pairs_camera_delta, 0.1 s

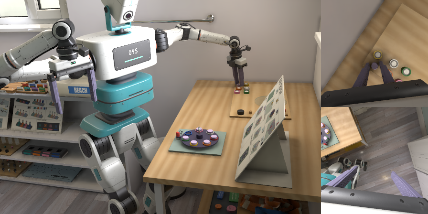R -292 -12 1201, 7 92 40, -72 32 -61, 128. L 474 -144 2066, 22 86 46, 46 33 -83, 37. Base. Camera 748, -7 -92 -40

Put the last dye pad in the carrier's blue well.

L: grip=-21 | base forward=+0 left=+0 turn_left=+0.0
